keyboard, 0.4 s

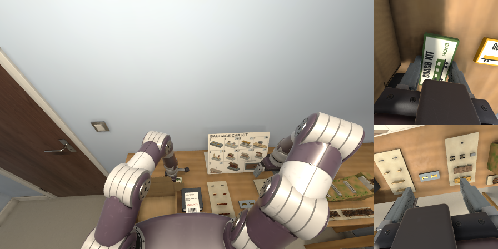R 410 659 320, 0 100 0, 100 0 6, 94. L -86 875 377, 1 100 1, 8 -1 100, 54. Base. Camera 914, 0 69 72, 100 0 0

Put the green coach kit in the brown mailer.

L> d41 r86 w6 q2 x10
